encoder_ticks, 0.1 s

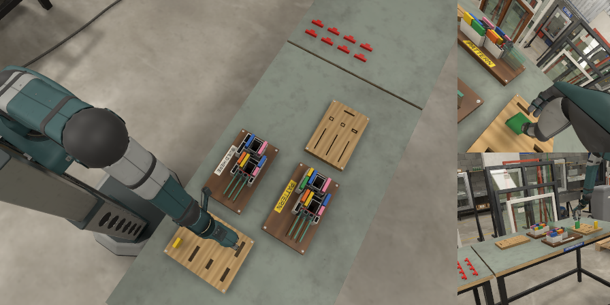R joints 90 58 107 -22 0, 76 -549 955, -1 0 -100, 1 -100 0, 23, tips 15 28 124, 21 66 126, 4 66 125. Torso joints 861. Base. Camera 12 -582 1960, 29 16 -94, 53 -85 2
3071,2703,3267,1802,2043,23,15,28,124,21,66,126,4,66,125,861,0,0,2048

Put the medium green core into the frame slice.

3071,2733,3252,1784,2041,29,15,25,124,21,69,126,4,68,125,862,0,0,2048
